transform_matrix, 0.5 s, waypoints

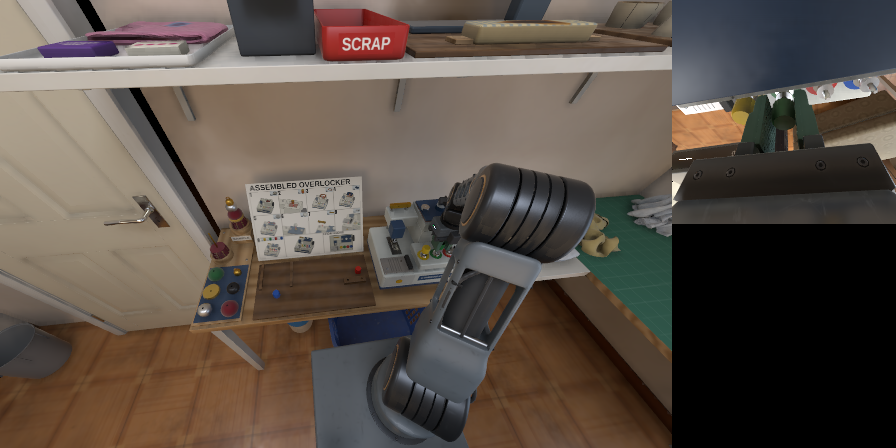R 407 -236 186, 0 0 -100, -3 -100 1, 23. Base. Camera 19 155 749, 68 -10 -73, -14 -99 0
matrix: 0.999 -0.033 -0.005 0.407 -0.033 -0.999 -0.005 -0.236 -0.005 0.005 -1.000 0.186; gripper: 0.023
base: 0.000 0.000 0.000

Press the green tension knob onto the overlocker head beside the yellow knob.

matrix: 0.999 -0.033 -0.002 0.406 -0.033 -0.999 -0.004 -0.236 -0.002 0.004 -1.000 0.175; gripper: 0.000
